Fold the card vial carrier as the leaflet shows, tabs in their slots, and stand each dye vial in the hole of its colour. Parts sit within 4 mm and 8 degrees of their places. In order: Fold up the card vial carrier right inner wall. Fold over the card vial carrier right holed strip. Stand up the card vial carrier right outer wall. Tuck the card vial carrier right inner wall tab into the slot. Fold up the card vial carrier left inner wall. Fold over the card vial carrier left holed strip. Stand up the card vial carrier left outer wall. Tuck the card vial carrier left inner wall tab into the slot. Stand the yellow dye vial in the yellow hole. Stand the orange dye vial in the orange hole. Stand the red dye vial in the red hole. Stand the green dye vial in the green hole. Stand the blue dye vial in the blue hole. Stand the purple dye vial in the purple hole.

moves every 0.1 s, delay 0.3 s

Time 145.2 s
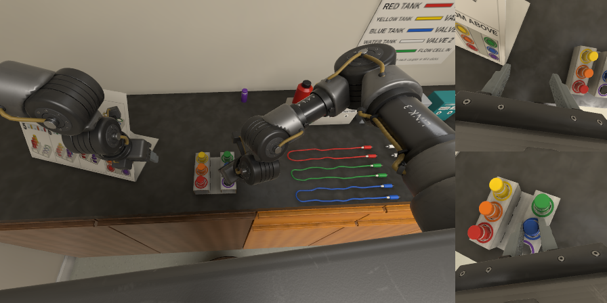C557 R499651331466581548581500558026e569568335 L438631326502594534600499496070e383536306 E493556

hold
hold
hold
R500498500
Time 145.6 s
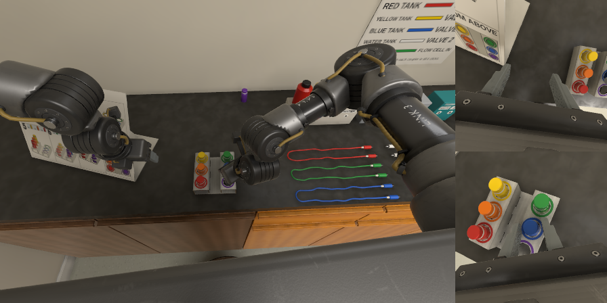C557 R499651331466581548581500558043e569568335 L437630326502594534600500496070e383536306 E493556

R501486500
R501473502500500500518
R502467512500502500500
R504472525500504499500
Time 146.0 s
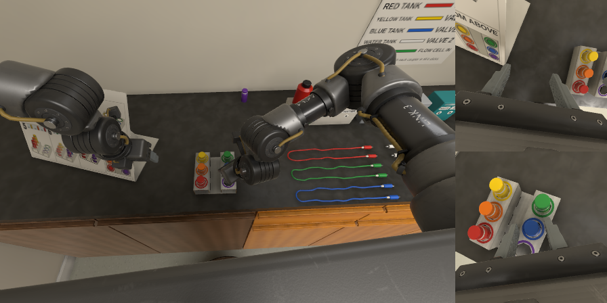C557 R499651331466581547581500558044e569568335 L438630326502594534600499496070e383536306 E493556

R508483539499505499500
R511495549499506500500e532495497
R513502553498506500500
R512502554499507500500
